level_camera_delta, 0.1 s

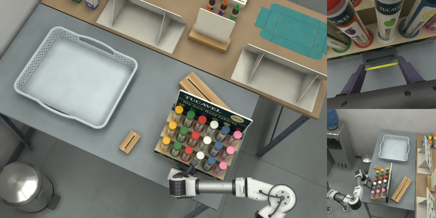R 206 1572 332, 24 88 40, 92 -6 -40, 69. Base. Camera 2494, 7 93 37, 100 -7 0

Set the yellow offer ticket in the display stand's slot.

R503504510500500500490 B500500500
